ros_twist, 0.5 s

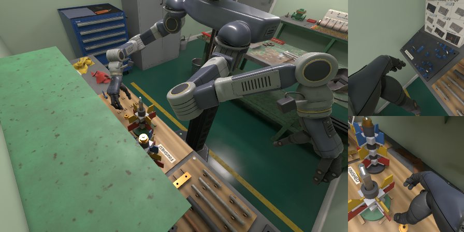R 461 -39 193, -26 29 -92, 79 61 -3, 70, tips 15 4 125, 24 89 126, 7 89 126, -10 41 62, -21 39 56. L 179 620 423, 0 0 -100, 2 -100 0, 96, tips 15 12 123, 21 -106 124, 4 -106 125, -13 -107 122, -28 -104 102. Base. Camera 584 617 791, -38 -56 -74, -87 50 7

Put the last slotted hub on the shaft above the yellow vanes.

right_twist: {linear: {x: 0.112, y: -0.219, z: -0.083}, angular: {x: -0.08, y: 0.02, z: -0.97}}
right_gripper: {position: 0.071}
right_thumb: {thumb_x: 0.000, thumb_y: 0.000, thumb_z: 0.000}
right_index: {index_x: 0.000, index_y: 0.000, index_z: 0.000}
right_middle: {middle_x: 0.000, middle_y: 0.000, middle_z: 0.000}
right_ring: {ring_x: 0.000, ring_y: 0.000, ring_z: 0.005}
right_little: {little_x: 0.001, little_y: 0.000, little_z: 0.006}
left_twist: {linear: {x: 0.000, y: -0.001, z: 0.000}, angular: {x: 0.00, y: 0.00, z: 0.00}}
left_gripper: {position: 0.096}
left_thumb: {thumb_x: 0.000, thumb_y: 0.000, thumb_z: 0.000}
left_index: {index_x: 0.000, index_y: 0.000, index_z: 0.000}
left_middle: {middle_x: 0.000, middle_y: 0.000, middle_z: 0.000}
left_ring: {ring_x: 0.000, ring_y: 0.000, ring_z: 0.000}
left_little: {little_x: 0.000, little_y: 0.000, little_z: 0.000}
cmd_vel: {linear: {x: 0.000, y: 0.000}, angular: {z: 0.000}}
